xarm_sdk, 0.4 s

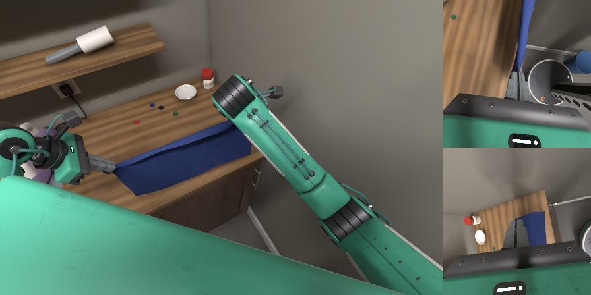R 592 82 1117, 57 -9 -82, -67 -62 -40, 2. L 317 379 1119, 37 -38 -85, -72 -69 -1, 2. Camera 121 23 1637, 53 16 -83, 28 -96 0
right.set_servo_cartesian([591.8, 82.5, 1116.9, -154.2, -24.3, -58.5])
right.set_gripper_position(14)
left.set_servo_cartesian([317.2, 379.3, 1118.9, -179.5, -32.2, -46.3])
left.set_gripper_position(14)

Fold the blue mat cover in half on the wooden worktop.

right.set_servo_cartesian([592.3, 82.4, 1117.5, -154.3, -24.2, -58.4])
right.set_gripper_position(18)
left.set_servo_cartesian([317.2, 379.6, 1119.0, -179.5, -32.2, -46.3])
left.set_gripper_position(17)
